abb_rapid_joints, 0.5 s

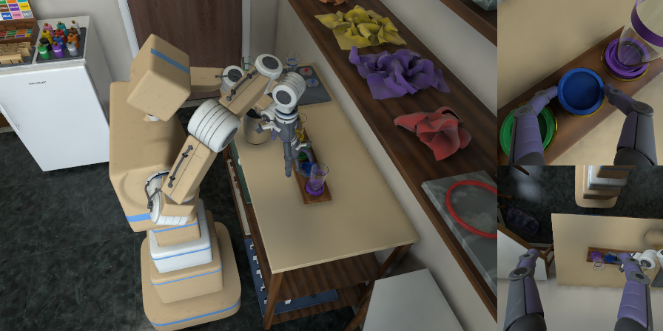R joints 157 1 -134 75 -85 72 48, 367 -181 433, 0 0 -100, 0 100 0, 126, tips 0 -74 146, 0 74 147. L joints 86 5 -119 57 -27 -2 -159, 596 43 38, 48 -37 -80, -62 -79 0, 68, tips 0 44 146, 0 -41 146. Torso joints 498. Base. Camera 99 -821 1205, 16 62 -77, 97 -24 2
T_ROB_R: MoveAbsJ [157.2,1.0,-134.4,74.8,-85.2,72.2,47.8], vmax, fine, tool0;
T_ROB_R: g_MoveTo 126.1;
T_ROB_R: Set_thumb [0.0,-74.4,146.1];
T_ROB_R: Set_index [0.0,73.7,146.7];
T_ROB_L: MoveAbsJ [85.8,4.8,-118.7,57.1,-26.9,-2.2,-159.0], vmax, fine, tool0;
T_ROB_L: g_MoveTo 68.2;
T_ROB_L: Set_thumb [0.0,43.6,145.8];
T_ROB_L: Set_index [0.0,-41.1,146.5];
Set_torso [497.8];
Set_base [0.0,0.0,0.0];

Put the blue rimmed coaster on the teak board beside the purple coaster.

T_ROB_R: MoveAbsJ [157.1,1.0,-134.5,74.7,-85.1,72.2,47.8], vmax, fine, tool0;
T_ROB_R: Set_index [0.0,73.6,146.8];
T_ROB_L: MoveAbsJ [85.7,4.8,-118.8,56.9,-26.8,-2.2,-159.1], vmax, fine, tool0;
T_ROB_L: g_MoveTo 76.0;
T_ROB_L: Set_thumb [0.0,48.4,146.0];
T_ROB_L: Set_index [0.0,-45.9,146.8];
Set_base [0.1,-0.1,0.0];
